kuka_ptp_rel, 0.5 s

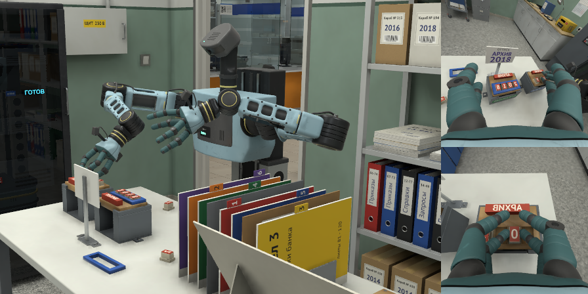R joints 102 35 -105 114 -135 73 0, 570 -83 130, 76 0 -65, 0 -100 0, 13, tips 19 -15 131, 19 15 131, -19 15 131, -19 -15 131. L joints 59 90 -38 136 -101 41 -42, 495 212 297, 80 -46 -38, -34 -88 33, 112, tips 19 66 131, 19 -66 131, -19 -66 131, -19 66 131. Torso joints 600. Base. Camera 1365 1530 596, -63 -75 -21, -77 64 1

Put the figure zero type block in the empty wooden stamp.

R: GRIP(29.1)
R: SET_thumb({thumb_x 0.0, thumb_y -7.9, thumb_z 0.0})
R: SET_index({index_x 0.0, index_y 7.7, index_z -0.1})
R: SET_middle({middle_x 0.0, middle_y 11.6, middle_z 0.3})
R: SET_ring({ring_x 0.0, ring_y -12.6, ring_z 0.7})
